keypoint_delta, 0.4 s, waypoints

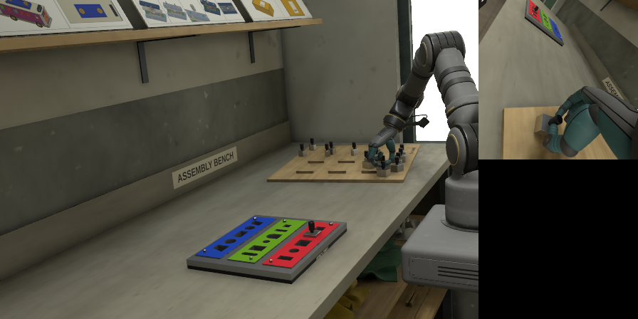R 364 396 1557, -3 100 -1, -95 -3 -32, 6, tips 15 23 90, 15 48 92, 5 37 62. Base. Camera 433, -2 21 98, 99 10 0

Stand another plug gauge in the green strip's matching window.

R501489500494500498505500502t501507497i501497497m500500496 B500500500
